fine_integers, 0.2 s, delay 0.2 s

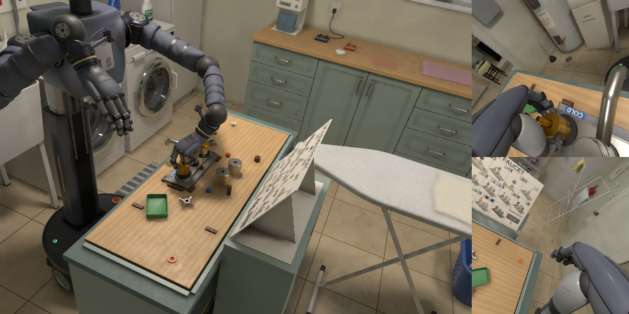R 529 -305 1259, 0 0 -100, 100 0 0, 96, tips 15 -12 123, 21 106 124, 4 106 125, -13 107 122, -28 104 102. L 521 8 937, -1 0 -100, 43 90 0, 33, tips 14 -22 124, 24 -70 125, 6 -70 125, -10 -40 59, -21 -40 53. Base. Camera 1193 -857 1774, -39 72 -58, 83 55 12
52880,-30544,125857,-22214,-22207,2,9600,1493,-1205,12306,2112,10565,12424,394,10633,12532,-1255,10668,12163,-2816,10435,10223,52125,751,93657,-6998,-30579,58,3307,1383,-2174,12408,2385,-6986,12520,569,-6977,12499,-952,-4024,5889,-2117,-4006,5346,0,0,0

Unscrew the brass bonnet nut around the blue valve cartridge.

52881,-30557,125861,-22214,-22209,1,9600,1492,-1200,12307,2112,10562,12425,393,10631,12533,-1256,10666,12164,-2816,10434,10224,52096,847,93444,-7035,-30588,51,1852,1681,-4304,11840,2231,-5941,12225,547,-5813,12116,-1014,-4346,5530,-2132,-4160,5069,1,-1,-2
